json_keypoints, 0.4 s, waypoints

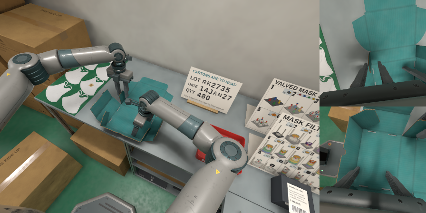R 594 -7 17, -1 25 -97, 100 5 0, 99. L 711 157 72, -9 -4 -99, 4 -100 4, 39. Base. Camera 245 -236 750, 57 19 -80, 41 -91 7
{"right": {"points": [595.4, -36.4, 133.5, 534.3, -10.0, 17.1, 653.6, -4.0, 17.2]}, "left": {"points": [722.3, 162.6, 190.9, 712.3, 128.0, 72.7, 709.8, 186.8, 70.4]}, "base": [0.0, 0.0, 0.000]}

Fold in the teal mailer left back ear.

{"right": {"points": [596.0, -36.8, 119.7, 534.9, -11.0, 3.1, 654.3, -4.6, 3.3]}, "left": {"points": [726.7, 168.1, 190.1, 715.1, 141.7, 70.9, 712.8, 192.5, 70.7]}}
